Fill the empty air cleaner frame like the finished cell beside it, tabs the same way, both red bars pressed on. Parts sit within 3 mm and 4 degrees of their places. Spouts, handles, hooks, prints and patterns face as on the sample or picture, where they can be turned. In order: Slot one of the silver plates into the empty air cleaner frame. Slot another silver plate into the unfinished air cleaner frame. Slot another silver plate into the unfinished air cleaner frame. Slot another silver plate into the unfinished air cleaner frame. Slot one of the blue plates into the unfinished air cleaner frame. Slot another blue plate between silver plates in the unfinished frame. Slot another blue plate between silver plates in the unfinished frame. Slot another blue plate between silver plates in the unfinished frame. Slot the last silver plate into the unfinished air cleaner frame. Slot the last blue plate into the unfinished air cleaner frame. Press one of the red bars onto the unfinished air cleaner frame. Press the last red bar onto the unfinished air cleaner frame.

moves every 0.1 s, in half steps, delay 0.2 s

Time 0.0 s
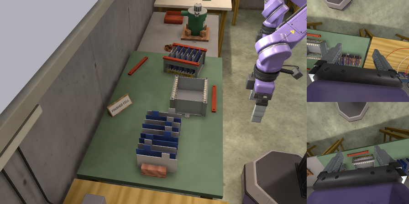C542 R613668504500600500479500402094e639609583 L578654412500600500479500402094e646578456

hold
B504500500
B515500500
B531500500
B545500501
B555500501
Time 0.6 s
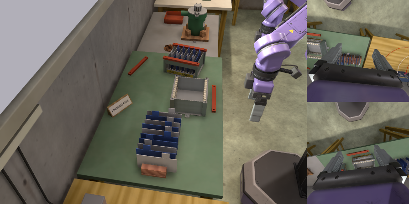C542 R609667504499600500479500402094e634609584 L575653412499600500479500402094e641578457

B561500501
B561500500
B556500500
B547500501
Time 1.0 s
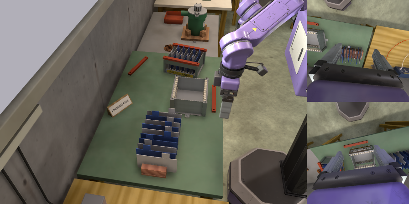C542 R583668510500600500479500402094e610609589 L549654417500600500480500402094e617578462

B535500501
B520500500
hold
hold
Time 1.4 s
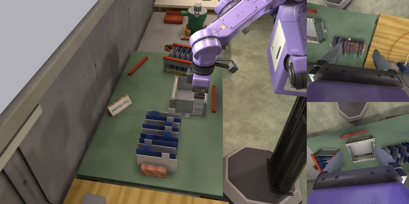C542 R567668513501600500480500402094e595609592 L533655421501600500480500402094e602578465

hold
hold
hold
hold
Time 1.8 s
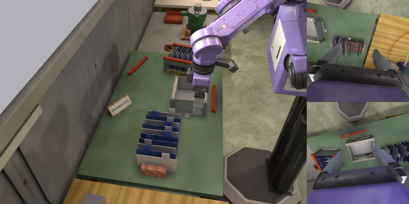C542 R570668513500600500480500402094e595609592 L535654420500600500480500402094e602578465

hold
hold
hold
hold
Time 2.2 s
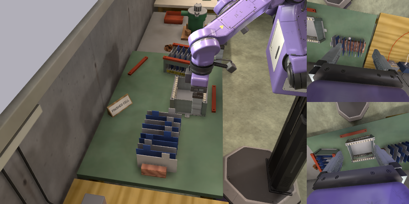C542 R569668513500600500480500402094e595609592 L534654420500600500480500402094e602578465

hold
R505500517 L498500501500500500460
R515500539 L500500500500500500460
R528500575 L502498499500500500460
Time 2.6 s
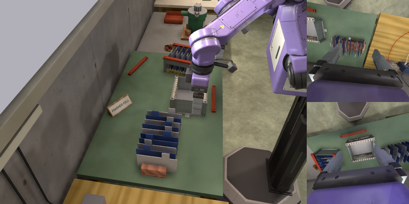C542 R569668513500600500480500402094e595609593 L534654420500600500480500402082e602578465

R539500605 L503498501500500500460
R545500629
R550500637
R551500639
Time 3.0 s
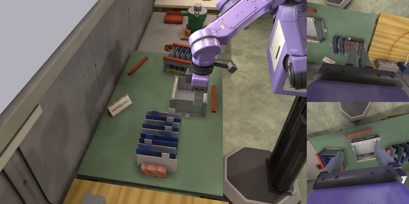C542 R574668527500600500480500402094e603610606 L534654420500600500480500402014e602578465

R553500640
R552500641
R551500639 L500500500
R548500632
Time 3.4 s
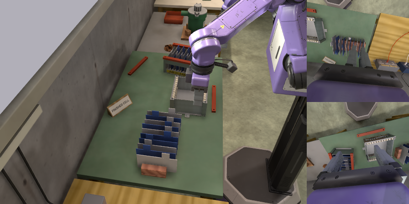C542 R582668550500600499480499402094e622615624 L534654420500600500480500402014e602578465

R545500618
R535500594
R527500567
R514498542
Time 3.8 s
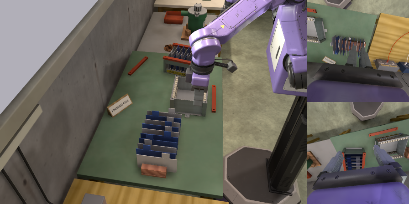C542 R589668569500600499480499402094e643624633 L534654421500600500480500402014e602578465

R508498525
hold
R502500506
hold
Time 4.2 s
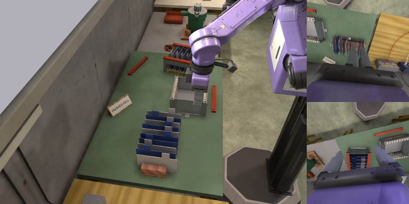C542 R591668575500600499480499402094e648627635 L534654420500600500480500402014e602578465

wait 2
L496510510
L491524525
L482546552500498500500e493508514
L474566575e493504503
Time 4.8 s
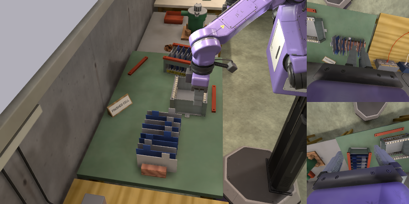C542 R592668575500600500480500402094e648627635 L534654421500600500480500402014e602578465

L468580592e488504496
L466588599500498500500e480504488
L465590602e473508485
L465592602e464512486
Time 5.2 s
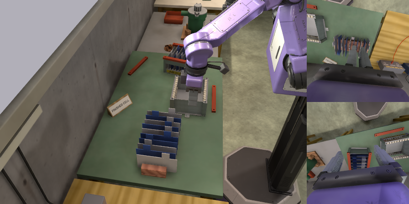C542 R592668575500600500480500402094e648627635 L530665433500600500480500402014e600579466

L463590603501498502500e455520490
L463590603501496502500e448526495
L462590605e444536505
L463590603e443542508
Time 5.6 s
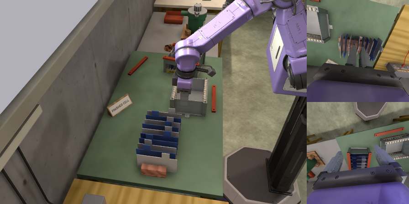C542 R592668575500600500480500402094e648627635 L524680449500600499482499402014e593582464

L468582592503498501500e446546515
L473574579e452542510
L480558558e462534507
L487544537e471524498
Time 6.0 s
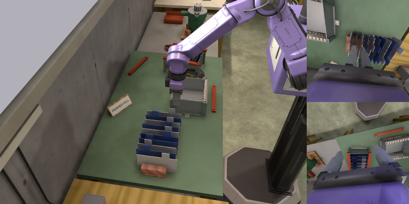C542 R591668575500600500480500402094e648627635 L519694465500600500483500401014e584589466

L492528518e481516497
L497518508e488508498
Le496504500
hold
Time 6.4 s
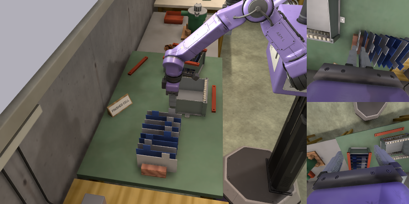C542 R591668575500600500480500402094e648627635 L517701471500600500483500401014e580592466

hold
hold
hold
L499512498
L499526496
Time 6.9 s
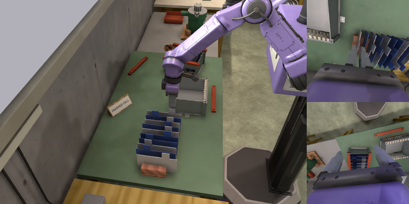C542 R592668575500600500480500402094e648627635 L516702472500600500483500401014e580592466

L499544496
L499554496
L499550496
L501540497
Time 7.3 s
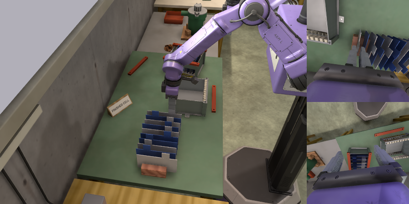C542 R592668575500600500480500402094e648627635 L516707471500600500483500401014e577595466

L501526497
L502516499
hold
hold
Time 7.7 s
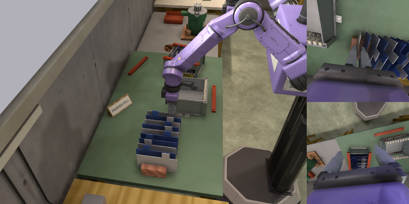C542 R591668575500600500480500402094e648627635 L516713471500600500483500401014e575598466

hold
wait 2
L500500500500500500486
hold
hold
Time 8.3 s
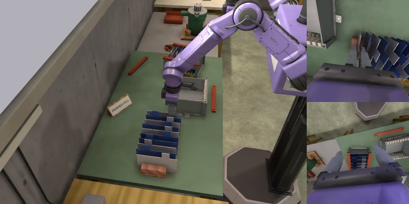C542 R592668575500600500480500402094e648627635 L516713471500600500483500401014e575598466

hold
L500492500
L500476500
L500446500
L500412500
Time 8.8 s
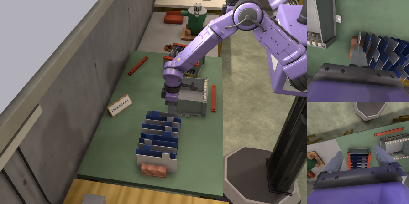C542 R591668575500600500480500402094e648627635 L516712471500600500483500401001e575598466

L503384501
L503368503
L512370519
L525382542
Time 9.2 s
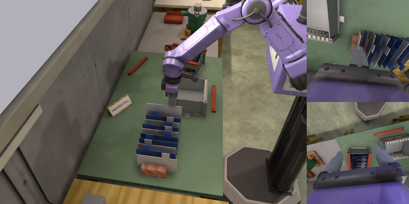C542 R591668575500600500480500402094e648627635 L516696471500600500483500401001e583590465

L541412570e562460505
L557444594e550468502
L568474611e536476494
L572490618e524484490
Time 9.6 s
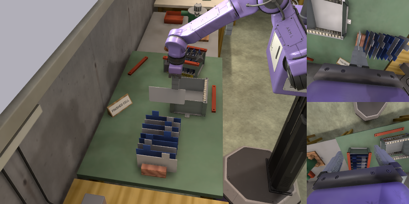C542 R592668575500600500480500402094e648627635 L522680480500600500483500401001e593583465

L574498621e513490490
L574500621e507496495
L574498621500502500500e501500504
L574498621e495504509
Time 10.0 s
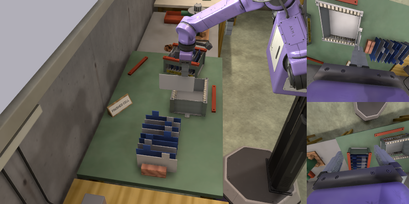C542 R591668575500600500480500402094e648627635 L532679496500600500483500401001e596581465

L573502619e485510510
L571510618e475518514
L562528602e472526522
L545548577e471530529
